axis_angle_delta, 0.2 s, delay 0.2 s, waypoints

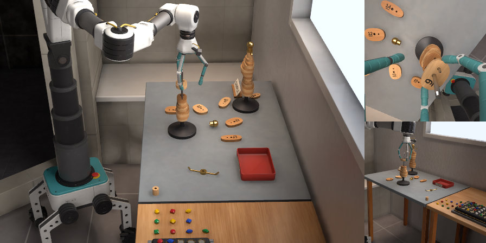R 429 -417 238, 0 0 -100, -93 37 0, 79, tips 0 -52 199, 37 22 200, -38 20 200. Base. Camera -366 -2156 1285, 34 77 -54, 91 -41 0

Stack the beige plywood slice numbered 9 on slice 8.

position: 0.0 0.0 -5.3; rotation: 0.09 0.14 -0.99 0.7; gripper: 6.4; thumb: 0.0 0.0 0.0; index: -2.5 -0.3 -0.4; middle: 2.6 -0.3 -0.4
base: 0.0 0.0 0.0
